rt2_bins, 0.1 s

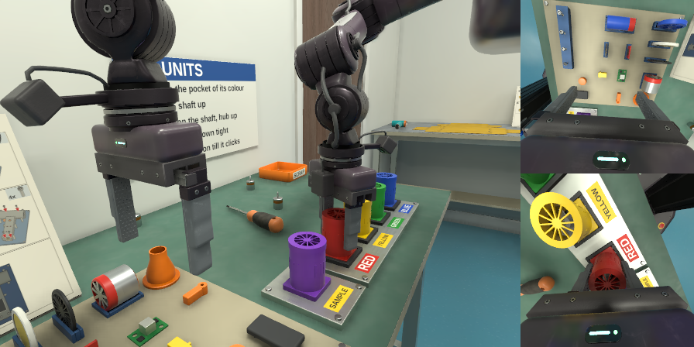R 292 -1 47, 1 0 -100, -88 48 -1, 51. L 369 284 137, 0 0 -100, 100 0 0, 110. Base. Camera 111 451 281, 58 -77 -25, -81 -59 -4

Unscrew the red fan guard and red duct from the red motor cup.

0 128 128 128 127 128 175 151 128 128 128 128 128 128 0 128 128 128
